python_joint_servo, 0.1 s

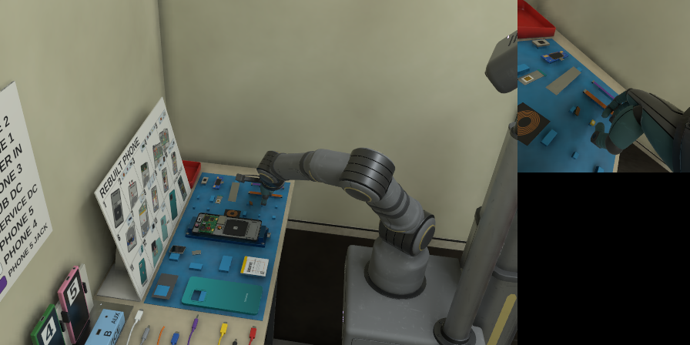R joints -55 37 -80 122 5 34 75, 410 -187 21, 12 1 -99, -6 -100 -1, 5, tips 15 27 90, 15 52 91, 5 37 63. Torso joints 420. Base. Camera 265 979 928, 12 -81 -57, -99 -16 3
arm.servo_j([-0.959, 0.643, -1.399, 2.132, 0.088, 0.594, 1.305])
arm.gripper.move(0.005)
arm.move_thumb(0.015, 0.027, 0.090)
arm.move_index(0.015, 0.052, 0.091)
arm.move_middle(0.005, 0.037, 0.063)
torso.move(0.420)
base.move(0.000, 0.000, 0.000)

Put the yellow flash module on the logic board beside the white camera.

arm.servo_j([-0.916, 0.663, -1.350, 2.116, 0.107, 0.583, 1.310])
arm.move_middle(0.006, 0.037, 0.062)
